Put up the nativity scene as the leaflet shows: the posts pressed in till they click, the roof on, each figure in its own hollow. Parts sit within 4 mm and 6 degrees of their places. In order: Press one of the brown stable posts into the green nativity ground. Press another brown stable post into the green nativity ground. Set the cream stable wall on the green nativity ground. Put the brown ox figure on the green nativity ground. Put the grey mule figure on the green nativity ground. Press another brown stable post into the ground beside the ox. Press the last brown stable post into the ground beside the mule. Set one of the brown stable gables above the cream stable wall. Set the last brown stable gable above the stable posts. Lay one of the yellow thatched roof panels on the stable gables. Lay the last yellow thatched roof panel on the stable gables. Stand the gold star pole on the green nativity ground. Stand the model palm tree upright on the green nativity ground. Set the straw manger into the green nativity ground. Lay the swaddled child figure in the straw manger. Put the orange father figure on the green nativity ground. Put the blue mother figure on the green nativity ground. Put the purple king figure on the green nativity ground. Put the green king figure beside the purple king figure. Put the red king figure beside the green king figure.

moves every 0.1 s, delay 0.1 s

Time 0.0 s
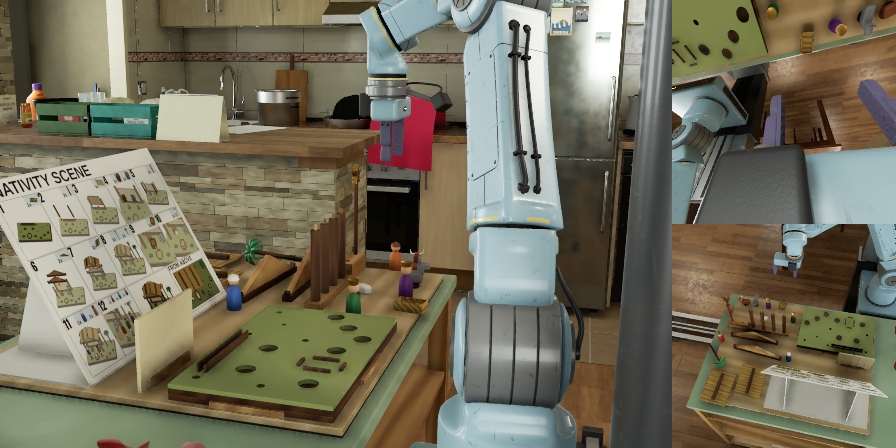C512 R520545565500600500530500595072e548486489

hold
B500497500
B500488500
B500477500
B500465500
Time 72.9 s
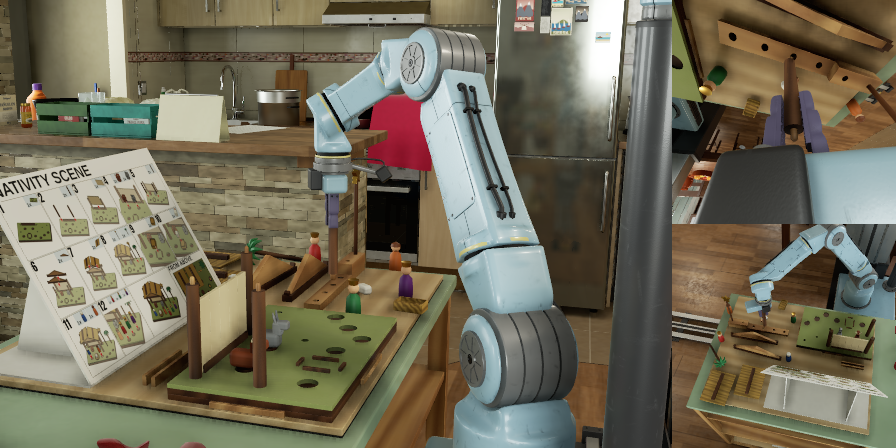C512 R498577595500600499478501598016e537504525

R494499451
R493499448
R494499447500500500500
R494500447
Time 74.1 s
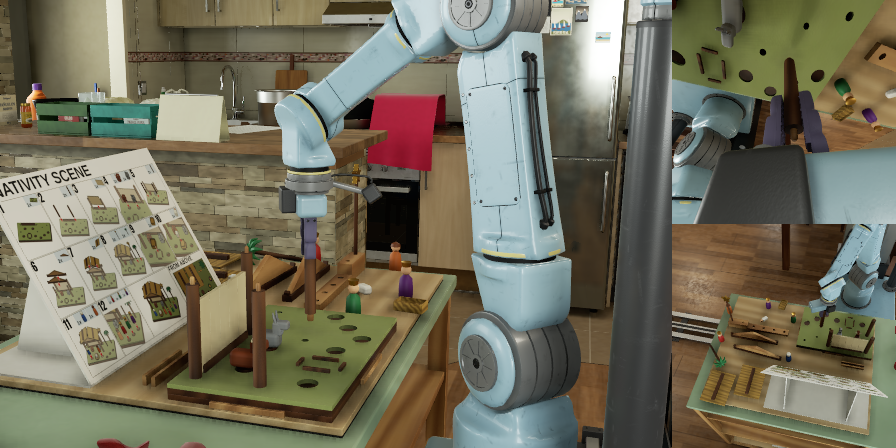C512 R490576530500600500478500598016e545489483

R497504485
R499505494
R500504498
R500502499
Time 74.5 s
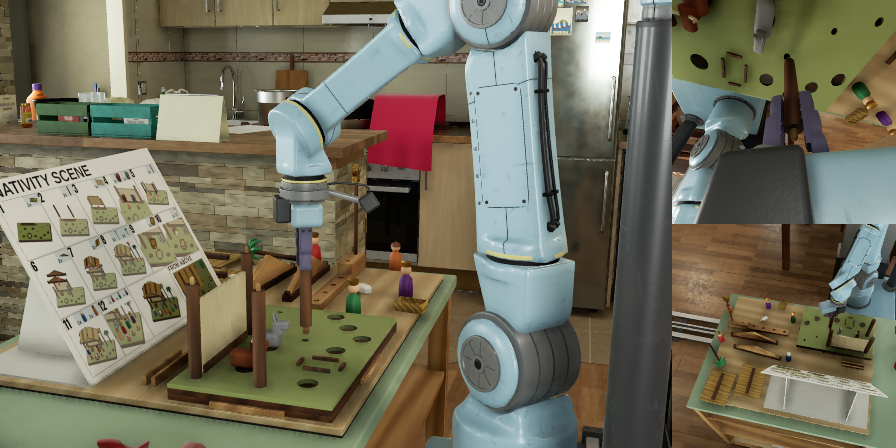C512 R489578522500600500478500598016e546489480

R500501500
hold
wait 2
R500501499
R499503498
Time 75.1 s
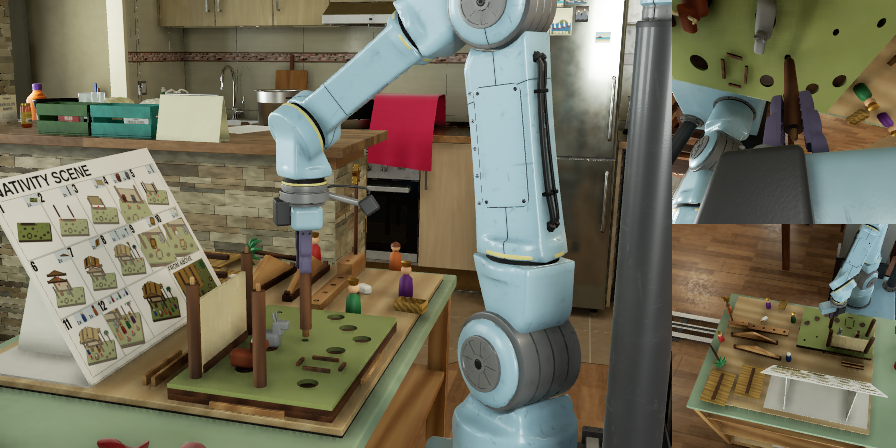C512 R489579522500600500478500598016e546489480

R499504498
R500505500
R500505500
R500506500
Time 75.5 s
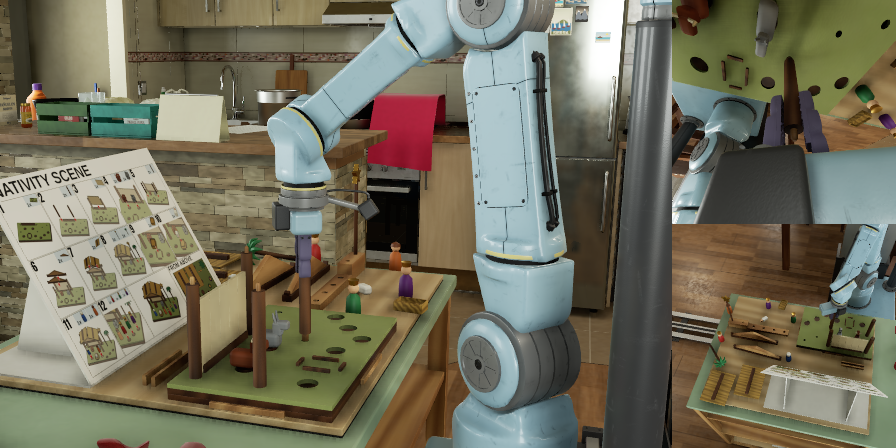C512 R489581522500600499478501598016e546489481

R500508500
R500509500
R500509500
R500510500500500500500
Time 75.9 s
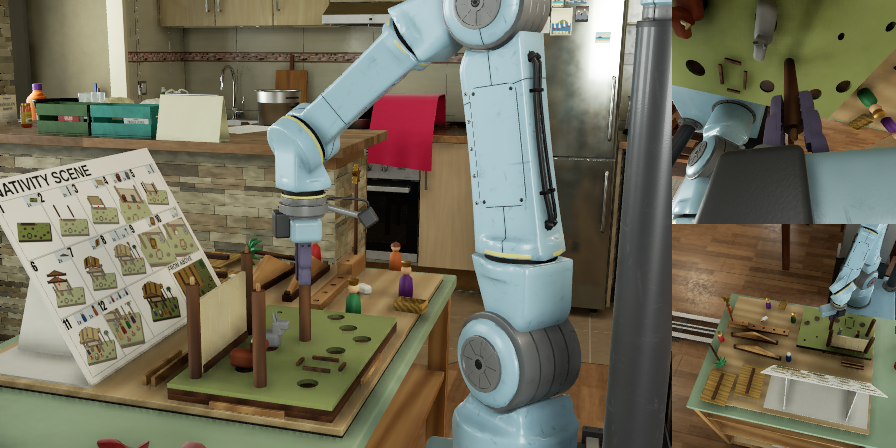C512 R489583522500600500478500598016e545489482

R500511500
hold
R500504501
R501500500
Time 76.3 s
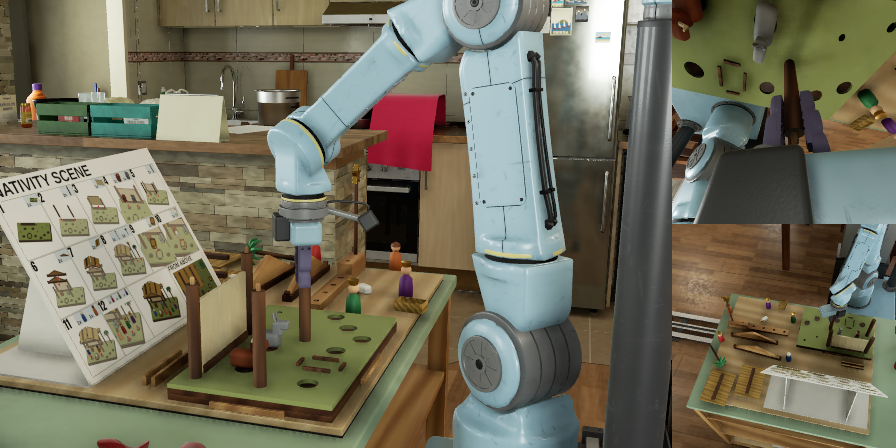C512 R489584522500600500478500598016e545489482

R501497500
R500495500
R500494500
hold
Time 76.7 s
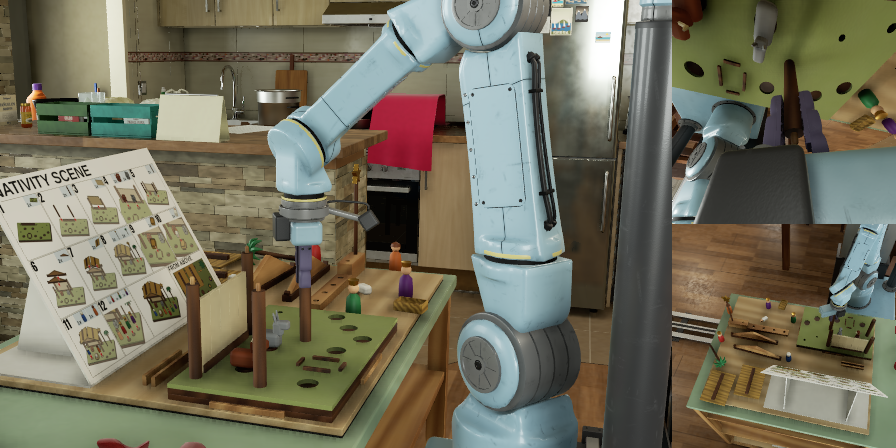C512 R489584522500600500478500598016e545489482

hold
hold
R500497501
R500498501500500501510
hold
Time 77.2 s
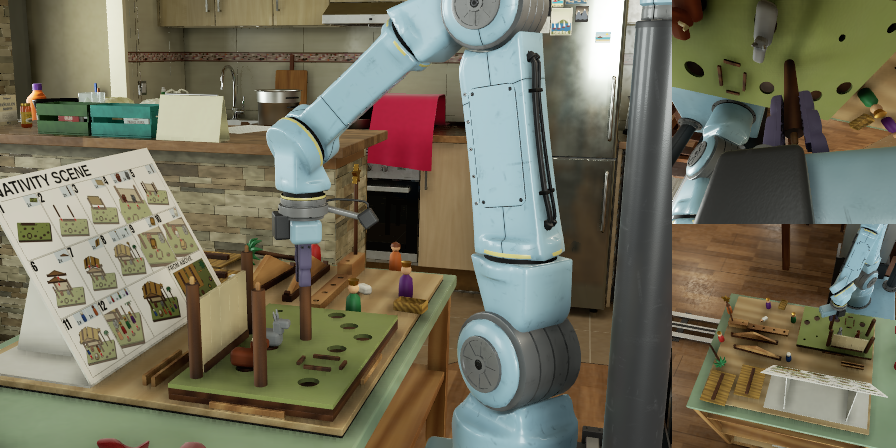C512 R489583522501600500478500598016e545489482

R500498500
hold
hold
R501500499
R501498497
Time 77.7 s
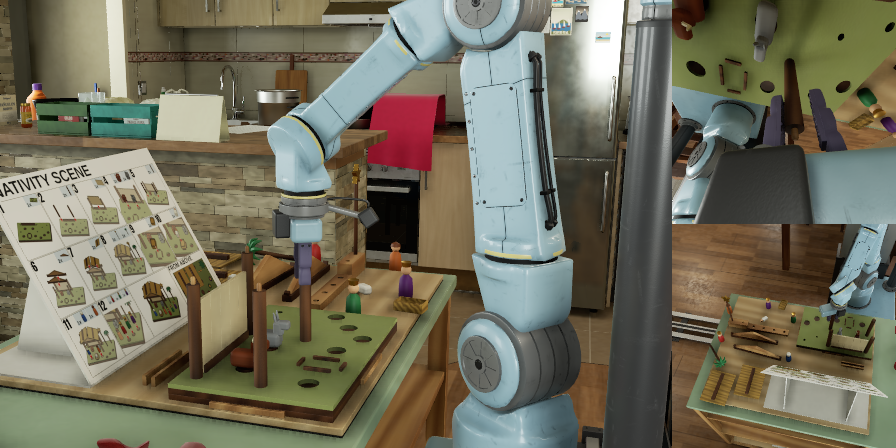C512 R489583522500600500478500598026e545489481

R500494497
R500488499
R501477501
R503468502500502500500
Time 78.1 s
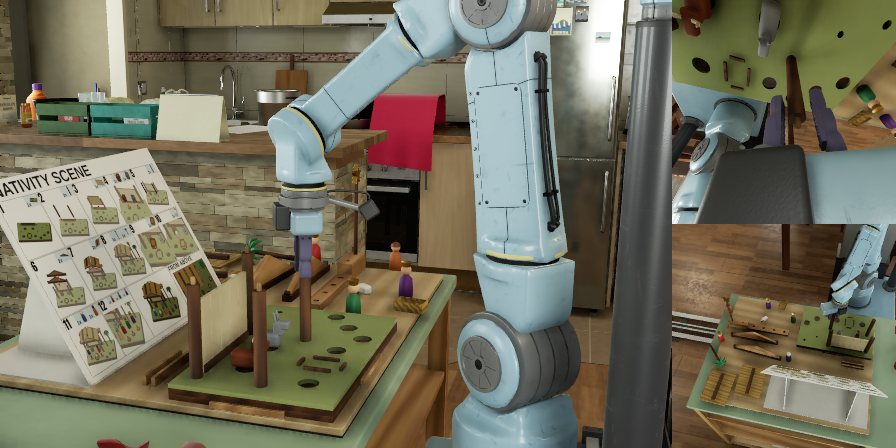C512 R489577521500600500478500598026e547488478

R508473508500508500500
R513483518500515500493
R514492533500523500500
R511498544500528499500
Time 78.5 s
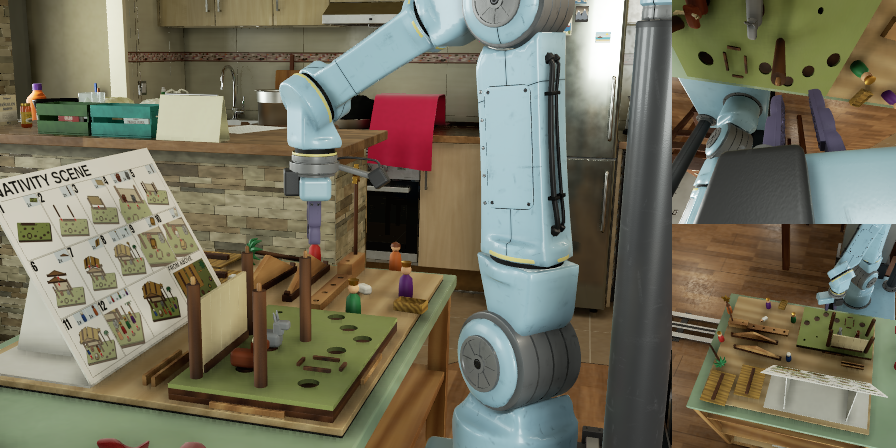C512 R493568527499600500495500600021e550488475

R506501551500531499500
R502501552500532500500
R499500552500532501500e489507540
R496500552500532500500
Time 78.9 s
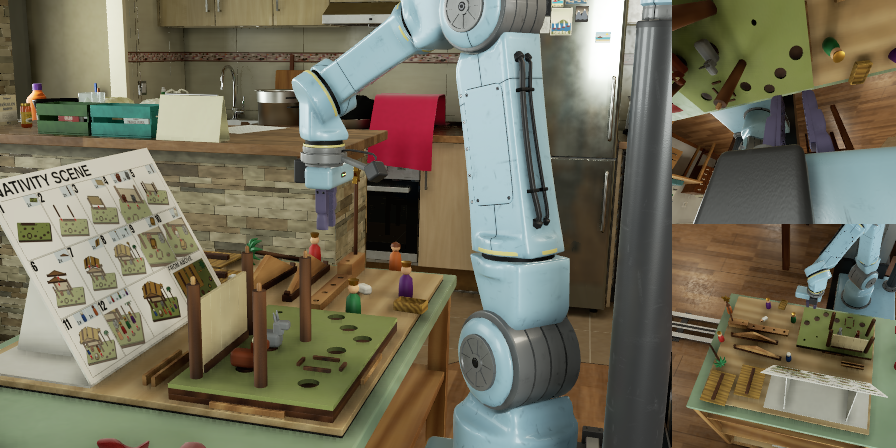C512 R495568552500600500547500589019e544490492

R495501552500533500500
R493501550500532500500
R493500551500532500500
R493501551501531500500
